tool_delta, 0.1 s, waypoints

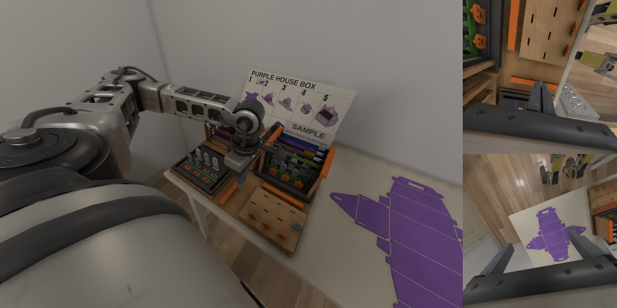R 437 56 -77, 0 100 0, -73 0 68, 110. L 30 383 277, -3 100 -5, -59 -6 -81, 2. Base. Head 43 45. Camera 483, 0 71 71, 100 0 0

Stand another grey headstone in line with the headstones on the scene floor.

R500500501 L423497500496500500498 B499500500 E497499
